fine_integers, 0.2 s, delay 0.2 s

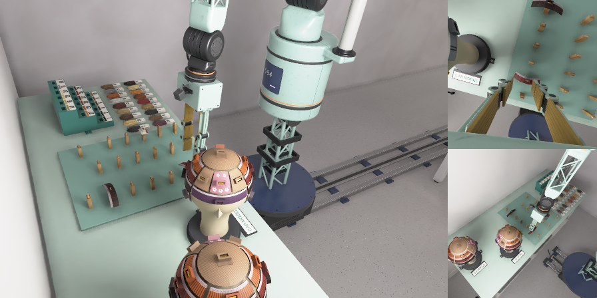R 640 271 136, 9 4 -100, 13 -99 -2, 52. Camera 1041 1067 788, -44 -68 -59, -86 50 8
64046,27135,13573,-31006,-2076,-1379,5178

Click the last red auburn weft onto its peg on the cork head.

64317,25701,10098,-31431,-46,-112,5178
